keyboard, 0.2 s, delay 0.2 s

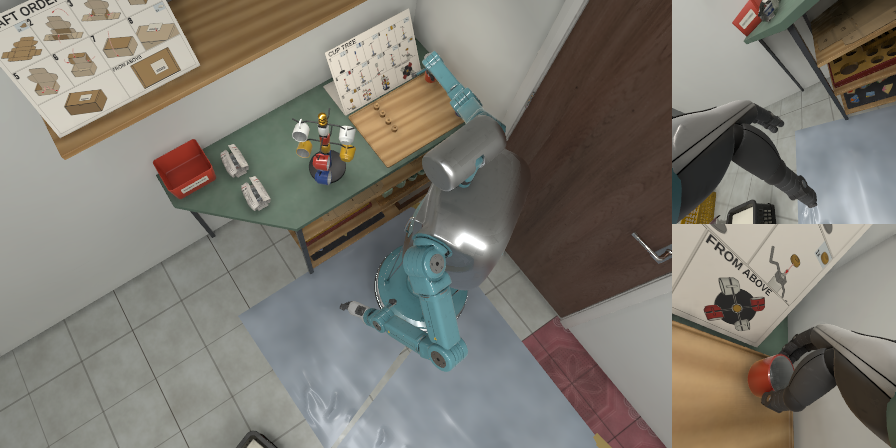R 375 1750 1402, 26 96 1, -4 0 100, 51, tips 15 13 124, 24 80 125, 7 79 125. L 26 1852 339, 0 100 0, 89 0 -46, 96, tips 15 12 123, 21 -106 124, 4 -106 125. Base. Camera 2586, -3 93 36, 100 3 0

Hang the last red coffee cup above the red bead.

R> r26 x15
